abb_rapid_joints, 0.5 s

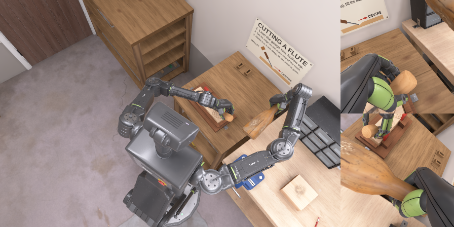R joints 97 35 -90 47 106 -93 -59, 581 -311 1084, -17 -35 -92, 24 89 -38, 0, tips 15 45 121, 22 48 125, 4 42 121, -12 47 122, -27 48 108. L joints 65 19 -76 102 43 -62 69, 470 -104 979, -12 -38 -92, -93 36 -3, 32, tips 16 -21 124, 22 -69 126, 4 -68 125, -12 -64 121, -27 -65 109. Torso joints 479. Base. Camera -173 -203 2278, 33 26 -91, 59 -81 -2
T_ROB_R: MoveAbsJ [96.9,34.7,-89.6,47.2,105.8,-92.9,-59.1], vmax, fine, tool0;
T_ROB_R: g_MoveTo 0.0;
T_ROB_R: Set_thumb [14.7,45.2,121.0];
T_ROB_R: Set_index [21.5,48.1,124.8];
T_ROB_R: Set_middle [4.4,42.0,121.5];
T_ROB_R: Set_ring [-12.2,47.3,121.9];
T_ROB_R: Set_little [-27.2,48.0,108.2];
T_ROB_L: MoveAbsJ [64.6,18.6,-76.0,102.0,43.3,-61.7,69.2], vmax, fine, tool0;
T_ROB_L: g_MoveTo 32.2;
T_ROB_L: Set_thumb [15.8,-21.4,124.4];
T_ROB_L: Set_index [21.9,-69.3,125.7];
T_ROB_L: Set_middle [4.4,-67.9,125.5];
T_ROB_L: Set_ring [-12.2,-64.2,120.6];
T_ROB_L: Set_little [-27.3,-64.8,109.0];
Set_torso [478.9];
Set_base [0.0,0.0,0.0];

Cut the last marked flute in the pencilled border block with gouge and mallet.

T_ROB_R: MoveAbsJ [97.0,34.0,-89.5,45.6,106.3,-94.1,-59.6], vmax, fine, tool0;
T_ROB_R: Set_thumb [24.5,79.3,100.9];
T_ROB_R: Set_index [16.5,10.5,98.0];
T_ROB_R: Set_middle [5.1,36.1,117.3];
T_ROB_R: Set_little [-26.2,47.1,108.2];
T_ROB_L: MoveAbsJ [64.9,18.4,-75.7,101.7,43.6,-61.9,69.0], vmax, fine, tool0;
T_ROB_L: g_MoveTo 17.1;
T_ROB_L: Set_thumb [20.0,-59.6,110.1];
T_ROB_L: Set_index [20.5,-48.8,119.2];
T_ROB_L: Set_middle [4.8,-56.9,121.2];
T_ROB_L: Set_ring [-11.9,-61.7,120.0];
T_ROB_L: Set_little [-27.4,-65.4,109.0];
Set_base [0.1,0.1,0.0];
